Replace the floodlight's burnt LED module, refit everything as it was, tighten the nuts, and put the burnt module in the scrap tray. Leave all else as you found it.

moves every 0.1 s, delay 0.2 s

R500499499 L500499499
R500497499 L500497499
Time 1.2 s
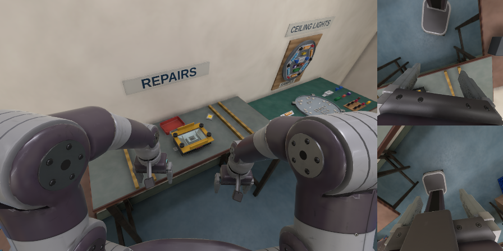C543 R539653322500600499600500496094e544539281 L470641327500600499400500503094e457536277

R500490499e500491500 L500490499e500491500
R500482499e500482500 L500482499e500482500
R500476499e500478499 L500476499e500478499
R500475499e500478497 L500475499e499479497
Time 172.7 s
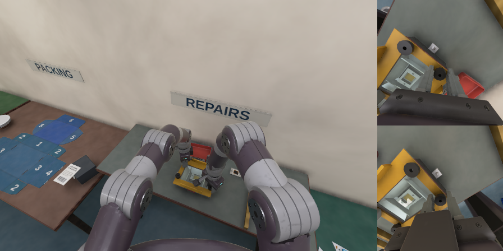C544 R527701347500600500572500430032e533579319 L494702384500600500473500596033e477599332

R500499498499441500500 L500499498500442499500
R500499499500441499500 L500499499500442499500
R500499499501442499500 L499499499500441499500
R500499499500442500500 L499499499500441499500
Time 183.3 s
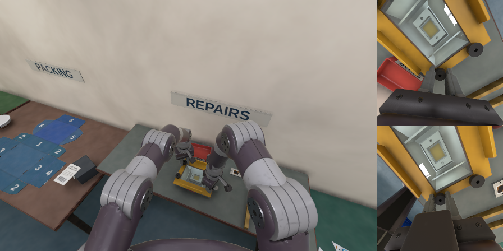C544 R528701346500600499575501566026e533579320 L494702383501600499402500480027e477599332

R500499500501558500500 L501498500501558501500
R500499500501558500500 L501498500501558501500
R500499500501559500500 L501498500502559501500
R500499500501559500500 L501498500502559501500
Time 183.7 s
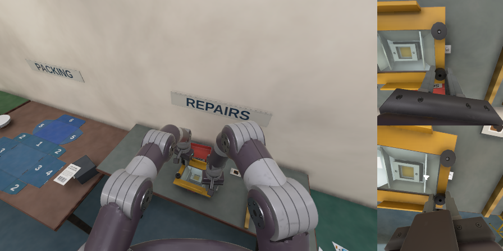C544 R528701347500600499599500483026e533579320 L494702383501600499423501564027e477599333

R501499499501558500500 L501498500502558501500
R501499499501558500500 L501498500502558500500
R501499499501559500500 L501498500502559500500
R501499499501559500500 L501498499502559500500
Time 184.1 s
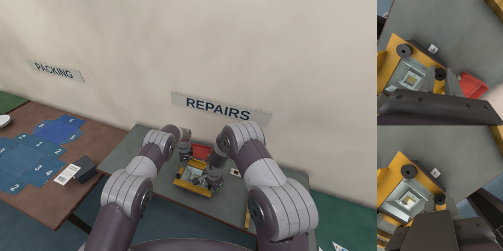C544 R528701346500600499548499412026e533579319 L494702383500600499503501600027e477600333

R501499499501558500500 L501498499502558500500
R501499499501558500500 L501498499502558500500
R501498499501559500500 L501498499502559500500
R501498499501554500500 L501498499501555500500
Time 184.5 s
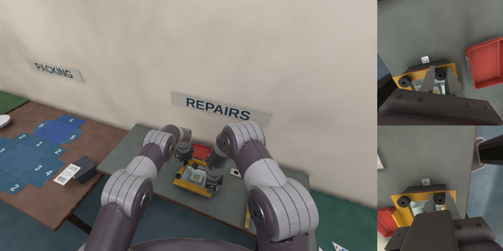C544 R528701346500600499461499408026e533579319 L494702383500600499580501560027e477600332

R501498499501533500500 L501498499501533500500
R501498499501512500500 L500498499501511499500
hold
hold
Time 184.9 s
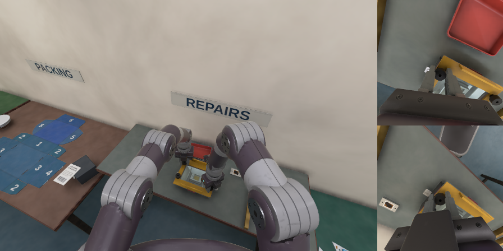C544 R528701346500600499409500458026e533579319 L494702383500600499600500491027e477599332

hold
hold
R500499499500500500500
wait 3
R500499499500500500510 L501498499501500499510
